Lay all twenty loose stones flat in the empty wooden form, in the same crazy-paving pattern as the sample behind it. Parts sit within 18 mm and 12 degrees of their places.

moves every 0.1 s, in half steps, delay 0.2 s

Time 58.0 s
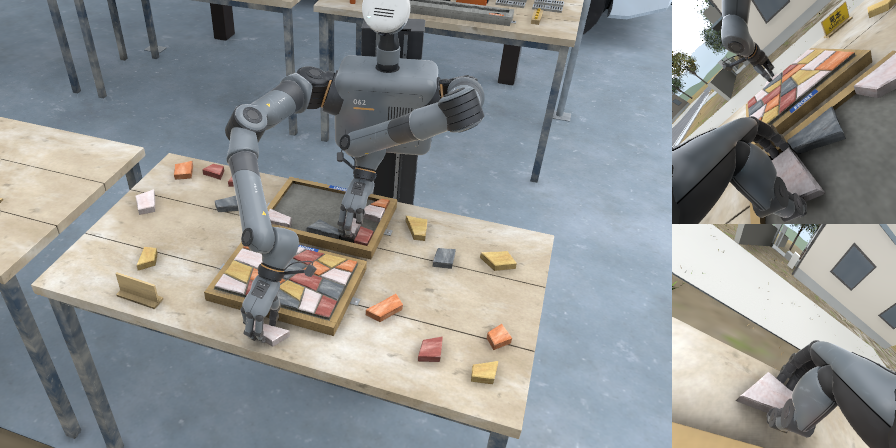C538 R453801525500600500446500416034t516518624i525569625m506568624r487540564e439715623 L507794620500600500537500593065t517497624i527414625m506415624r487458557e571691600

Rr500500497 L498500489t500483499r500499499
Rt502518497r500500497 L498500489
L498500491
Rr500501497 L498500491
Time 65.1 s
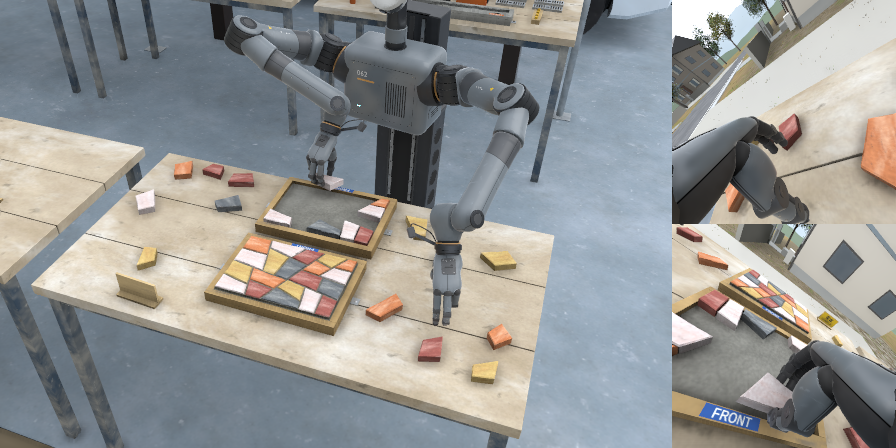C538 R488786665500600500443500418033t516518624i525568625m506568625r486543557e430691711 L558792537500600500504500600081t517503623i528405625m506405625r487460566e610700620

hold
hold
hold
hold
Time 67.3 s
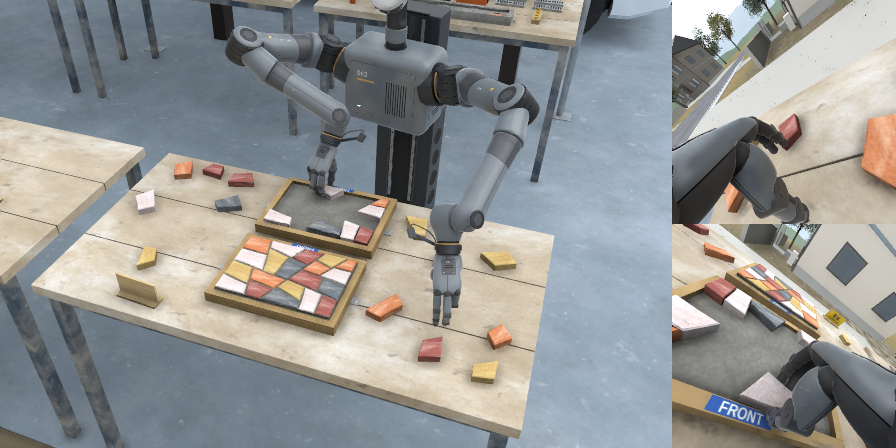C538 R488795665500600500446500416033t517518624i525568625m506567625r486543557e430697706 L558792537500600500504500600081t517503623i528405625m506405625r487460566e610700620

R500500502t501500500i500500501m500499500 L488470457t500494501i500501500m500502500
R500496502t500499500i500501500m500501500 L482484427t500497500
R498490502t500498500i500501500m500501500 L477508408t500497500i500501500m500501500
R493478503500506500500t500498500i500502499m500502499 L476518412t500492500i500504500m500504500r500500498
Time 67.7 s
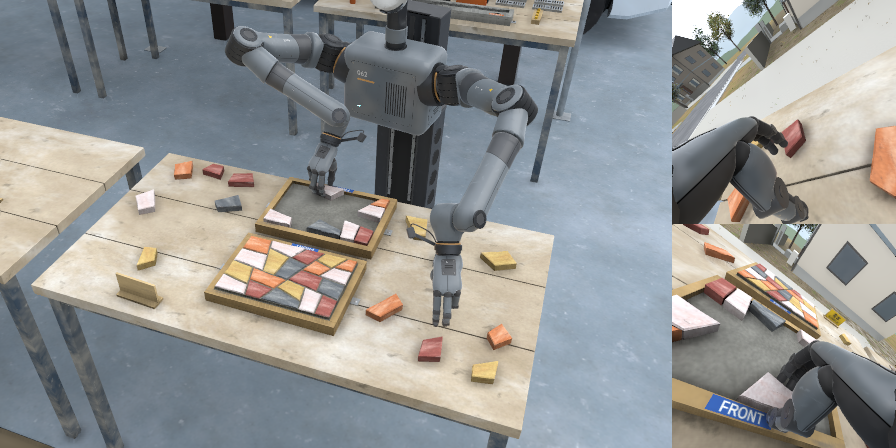C538 R488795665500600500446500416036t517517624i526570625m506569625r486543557e430697706 L556788530500600500504500600075t517499624i528406625m506407625r487460566e605704617

R487468506500512500500t500498500i500503500m500502500 L480520433t499500500i500499500m500501500r500500501
R476474510500522500500t500493500i501510500m500511500r500498504 L490512459t500503500i500501500r500500501
R469486514500530500500t500489500i501514500m500516500r500498506 L496506479
R464494517500534500500t500491500i501513500m500514500r500498507 Li500501500
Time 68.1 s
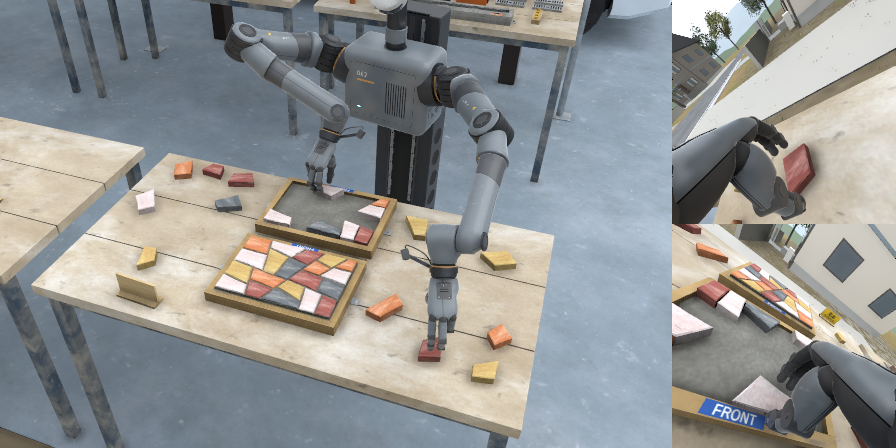C538 R486790666500600500440500420041t517514624i526573625m506571625r486543557e429694711 L552792513500600501504499600070t517495624i528407625m506409625r487460566e591718613

R462498517500536500500t500497500r500499505 L498502498
R460500517502536500500r500499504
R460500517502536502500
R460500517500536502500
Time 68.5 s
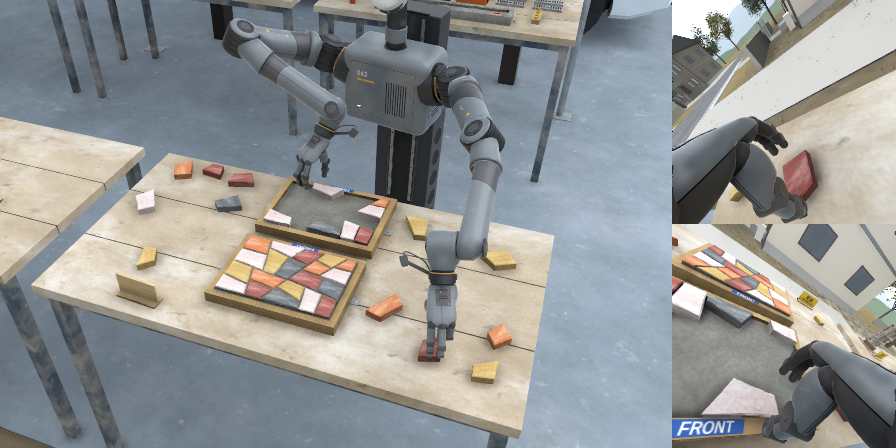C538 R478789670501600500422500438065t517506624i527587625m506587625r487540565e427695715 L552793511500600500504500600073t517498624i528408625m506408625r487460567e590720613

R460500515500538500500
R460500515500538500500
R460500515500536500500
R462500517500536500500
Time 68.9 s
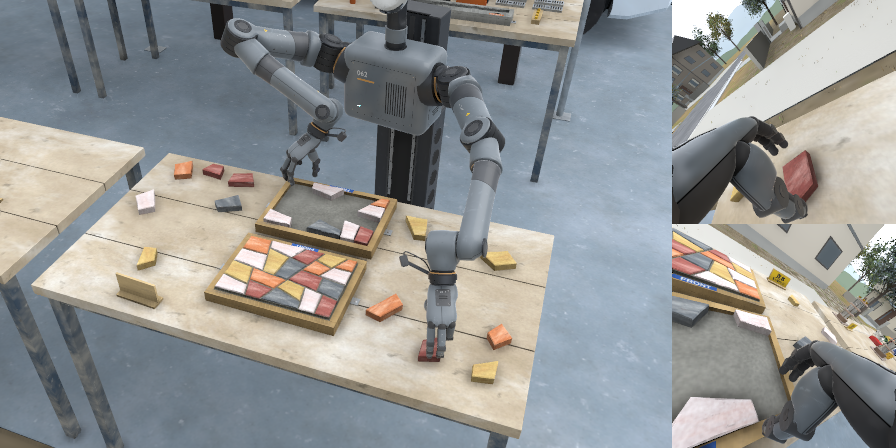C538 R469789673500600500407500463064t517506624i527587625m506587625r487540566e425696719 L552793511500600500504500600073t517498624i528408625m506408625r487460567e590720613

R460500517500536500500e496498520
R462500517502536500500
R460500517502536500500
R460500517500536500500
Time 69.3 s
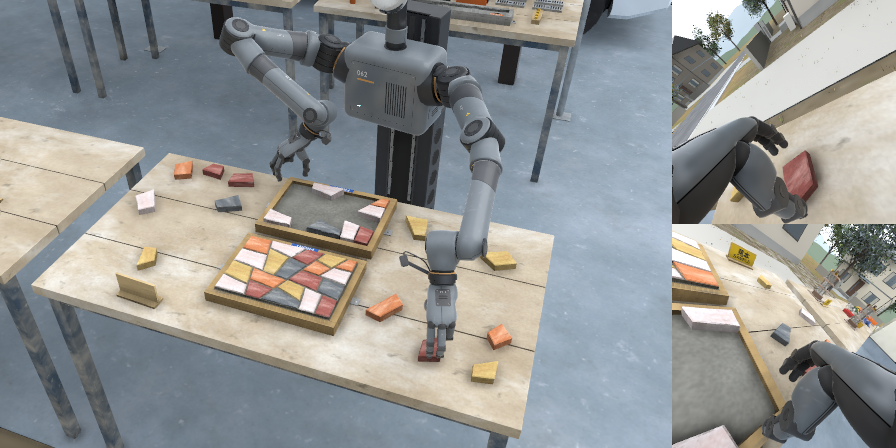C538 R460789677500600500401500489064t517506624i527587625m506587625r487540566e423696724 L552792511500600500504500600073t517498624i528408625m506408625r487460567e590720613

R460500517500536500500
R462500517500536500500
R460500515500536502500
R462500515500536500500
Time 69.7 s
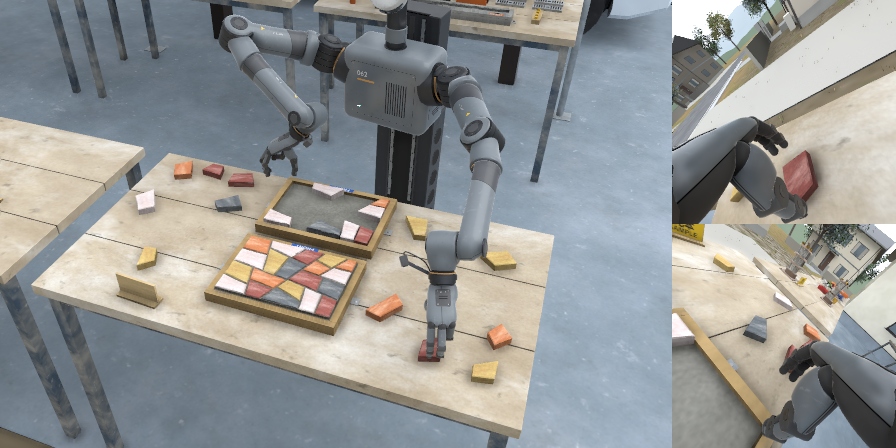C538 R451789680500600500401500517064t517506624i527587625m506587625r487540566e421698730 L552792511500600500504500600073t517498624i528408625m506408625r487460567e590720613

R462500517502536500500
R460500517502536500500
R460500517500536500500
R460500517500536500500
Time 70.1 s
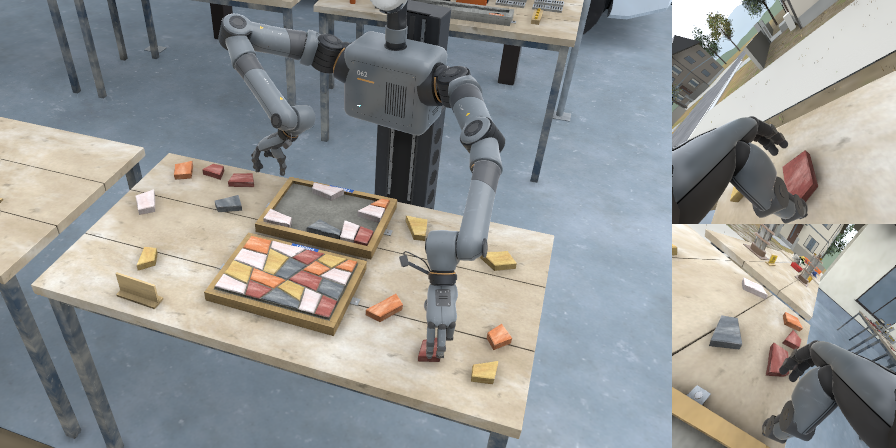C538 R443789684500600500410500544064t517506624i527587625m506587625r487540566e421699735 L552793511500600500504500600073t517498624i528408625m506408625r487460567e590720613

R460498517500536500500
R462498517500536500500
R460500517500538500500
R460500515500536500500
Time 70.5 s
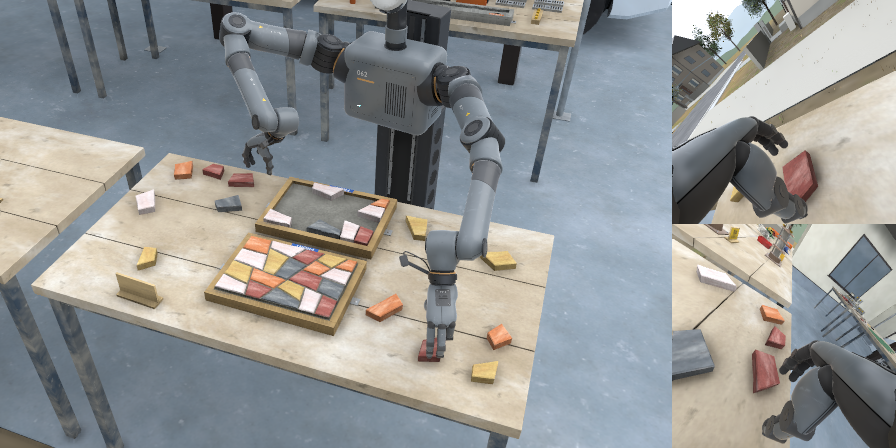C538 R434789688500600500426500567064t517506624i527587625m506587625r487540566e420700740 L552793511500600500504500600073t517498624i528408625m506408625r487460567e590720613

R460500515500536500500
R460500517500536500500
R462500517500536500500
R462500517500536500500
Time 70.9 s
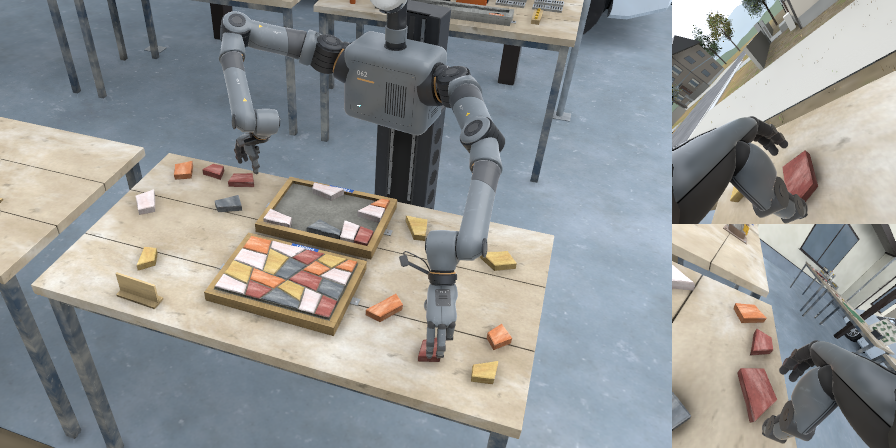C538 R425789691500600500447500585064t517506624i527587625m506587625r487540566e420701745 L552793511500600500504500600073t517498624i528408625m506408625r487460567e590720613

R460500517500536500500e502498511
R460500517500536500500
R460498515500536500500
R460498517500536500500
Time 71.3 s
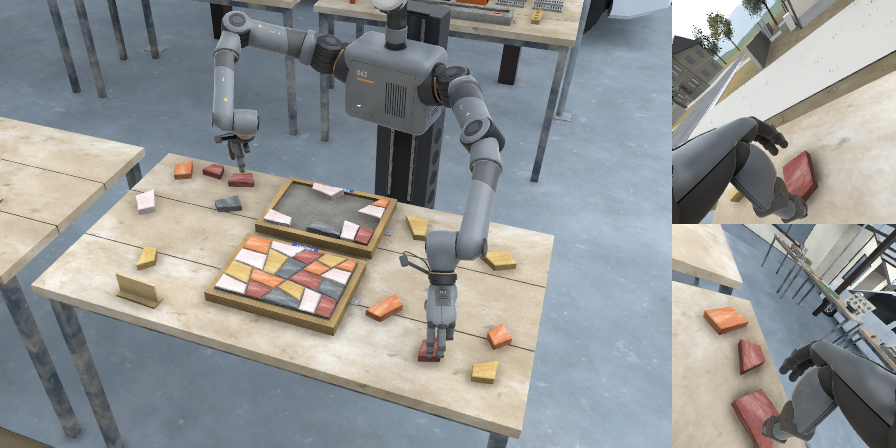C538 R418789694500600500469500595064t517506624i527587625m506587625r487540566e420701747 L552793511500600500504500600073t517498624i528408625m506408625r487460567e590720613

R460498517500536500500
R460500517500536500500
R460502517500536500500
R462508517500536500500
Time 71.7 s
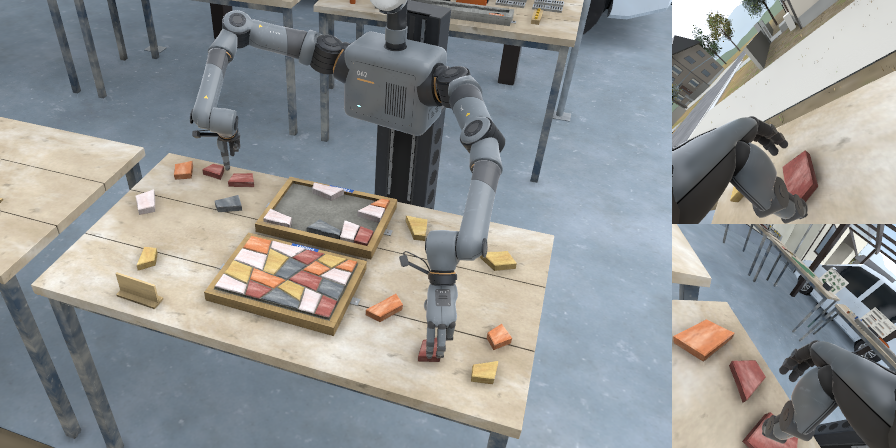C538 R408789698500600500500500600064t517506624i527587625m506587625r487540566e420702749 L552792511500600500504500600073t517498624i528408625m506408625r487460567e590720613

R464516516500534502500
R469520512500528502500
R476520510500522500500
R485514505500514500500
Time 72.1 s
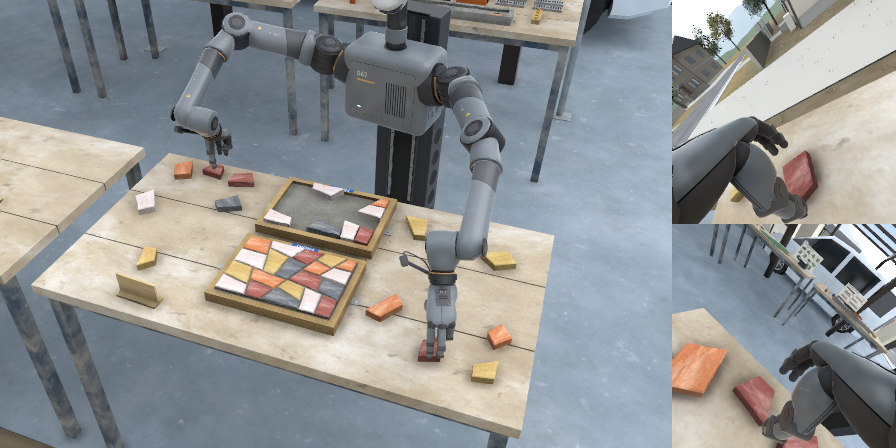C538 R400791702500600500526500597064t517506624i527587625m506587625r487540566e420705749 L552792511500600500504500600073t517498624i528408625m506408625r487460567e590720613

R493506503500506500500
R498502502500502500500
hold
hold
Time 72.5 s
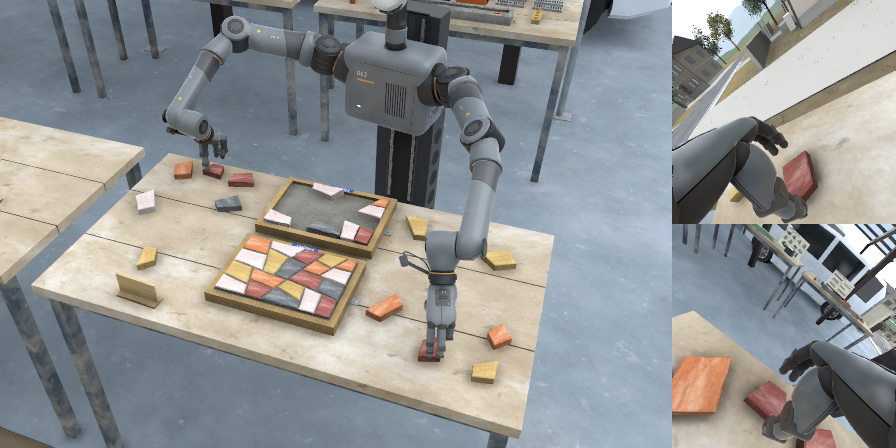C538 R397794703500600500535500594064t517506624i527587625m506587625r487540566e419706748 L552793511500600500504500600073t517498624i528408625m506408625r487460567e590720613

hold
hold
L500514500t500495500i500504500m500505500
L502528500500502500500
L500528500m500505500
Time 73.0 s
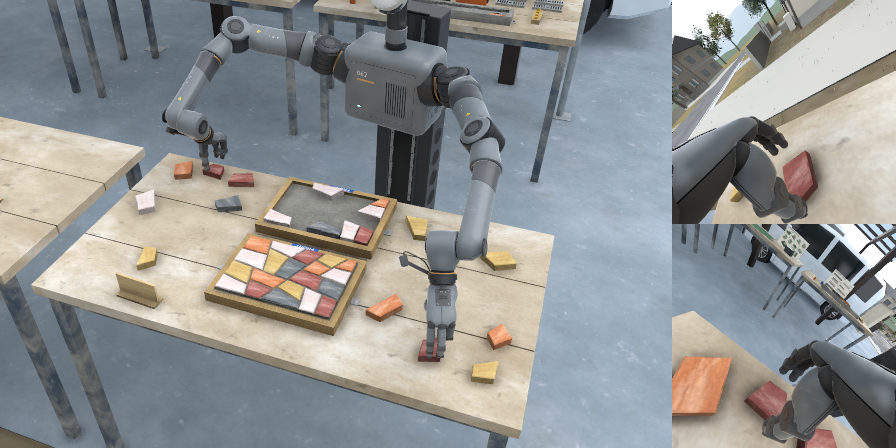C538 R397794703500600500535500594064t517506624i527587625m506587625r487540566e419706748 L552793511500600500504500600071t517497624i528409625m506409625r487460567e590720613

L500522500t500496500i500504500m500505500
L500512500t500496500m500505500
L500508500t500496500i500504500m500505500
L500504500t500496500i500504500m500505500
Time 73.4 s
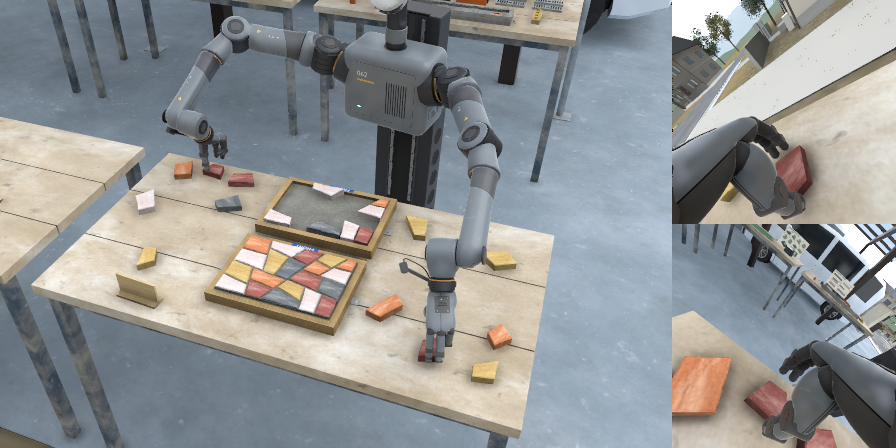C538 R397794703500600500535500594064t517506624i527587625m506587625r487540566e419706748 L552798511500600500505500600060t517492624i527414625m506416625r487460567e589724613

Lt500496500i500504500m500505500
Lt500501500i500504500m500499500
Li500505500m500499500
Li500505500
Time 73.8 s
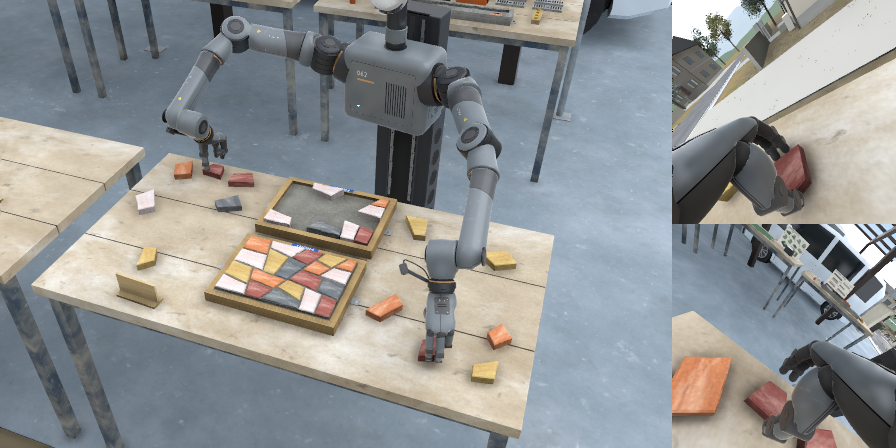C538 R397794703500600500535500594064t517506624i527587625m506587625r487540566e419706748 L552799511500600500505500600054t517490624i527419625m506419625r487460567e589724613

Lt500494500i500501500m500504500r500500499
Lt501486499i500503499m500507499r500500497
Lt501481498i500505499m500508498
L500498502t501484498i500507499r500500497
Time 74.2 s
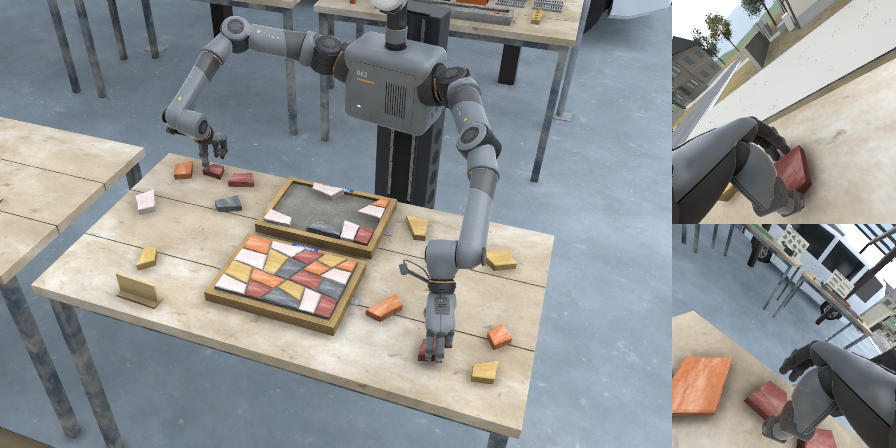C538 R397794703500600500535500594064t517506624i527587625m506587625r487540566e419706748 L552799511500600500505500600053t517489624i527420625m506420625r487460566e589724613

L495482515500502500500t501483498i499509499m500510498r500500497
L490466533500504500500r500500497
L483450558500506502500r500500497
L477444579502508500500
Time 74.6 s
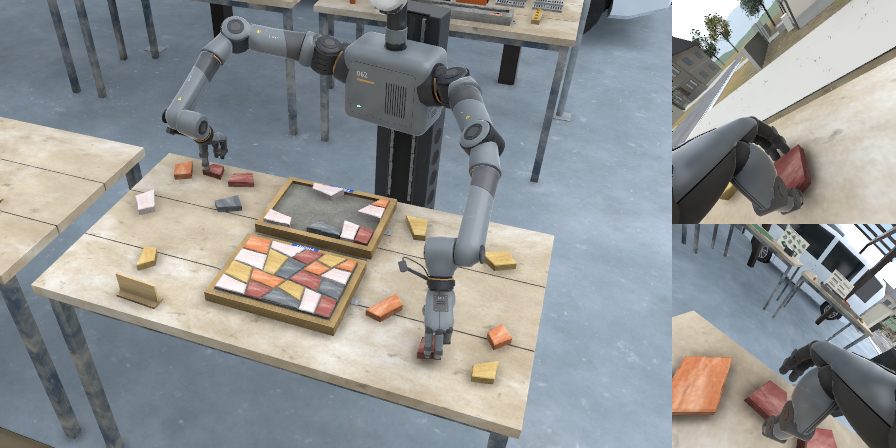C538 R397794703500600500535500594064t517506624i527587625m506587625r487540566e419706748 L551797513500600500506500600051t517488624i527420625m506420625r487460562e590722613

L472448590502510500500r500499497e546414523
L470458594500510500500
L469476596500510500500
L469492596502510498500r500499499
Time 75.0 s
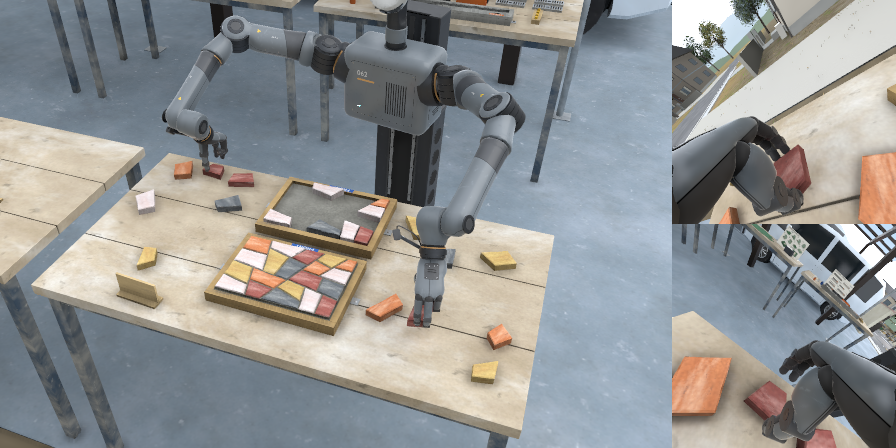C538 R397794703500600500535500594064t517506624i527587625m506587625r487540566e419706748 L545785533500600499514501599051t517488624i527421625m506420625r487459558e603700618

L469498596502512498500
L467498596502512500500
L467500596502510500500
L468498594502510498500
